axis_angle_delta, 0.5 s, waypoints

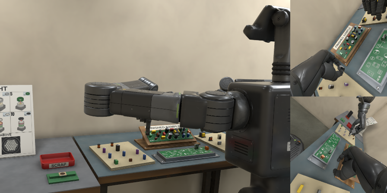R 508 -82 900, 0 2 -100, -5 100 2, 15, tips 15 25 124, 15 68 126, 7 43 74, -10 40 66, -22 39 60. L 519 204 911, 1 0 -100, -91 42 -1, 3, tips 15 -35 124, 16 -62 125, 7 -45 63, -10 -42 56, -22 -42 51. Camera -658 727 1301, 90 -38 -19, -38 -92 6

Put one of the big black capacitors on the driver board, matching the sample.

right position: 6.5 -11.2 -1.1; rotation: -0.20 -0.01 0.98 3.9; gripper: 1.5; thumb: 0.0 0.0 0.0; index: 0.0 -0.1 0.0; middle: 0.0 0.0 0.0; ring: 0.0 0.0 0.0; little: 0.0 0.0 0.0
left position: -4.6 -12.1 -0.9; rotation: -0.11 -0.34 -0.93 2.4; gripper: 0.0; thumb: 0.2 -1.6 -0.5; index: 0.3 1.6 -0.6; middle: 0.0 0.0 0.0; ring: 0.0 0.0 0.0; little: 0.0 0.0 0.0
